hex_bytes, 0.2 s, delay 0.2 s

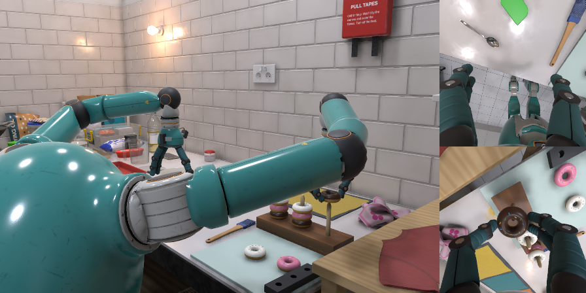R 291 321 982, 0 100 2, -96 0 -27, 48, tips 0 -33 145, 12 32 146, -12 32 146. L -155 306 1163, 0 100 0, 82 0 -57, 126, tips 0 75 145, 12 -74 147, -12 -74 147. Base. Camera 1246, 0 19 98, 100 2 0

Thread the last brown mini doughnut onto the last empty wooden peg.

7FC7FE879800800800BCC800800800800800800800800800800800800800800800000800800800800800800800800800800800800
